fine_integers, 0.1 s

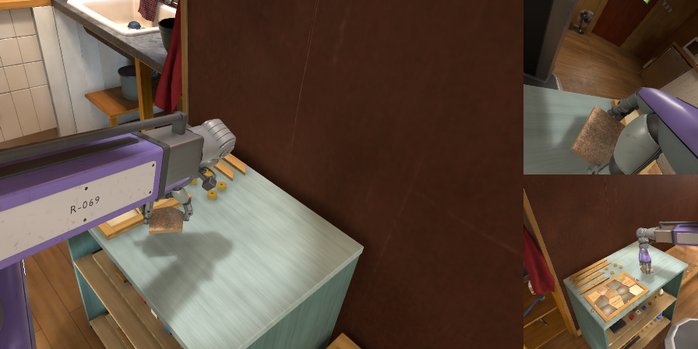R 423 297 81, 1 -1 -100, -92 38 -1, 73, tips 15 3 122, 23 90 123, 7 92 123, -8 29 71, -17 31 64. Base. Camera 215 -376 719, 46 67 -58, 86 -50 10
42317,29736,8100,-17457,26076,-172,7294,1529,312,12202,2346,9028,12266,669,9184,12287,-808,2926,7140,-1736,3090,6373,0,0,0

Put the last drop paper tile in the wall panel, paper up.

39181,35148,8070,-20305,23974,-19,5802,1531,631,12191,2302,8640,12347,665,9091,12291,-832,2940,7114,-1665,3109,6416,-5,2,0
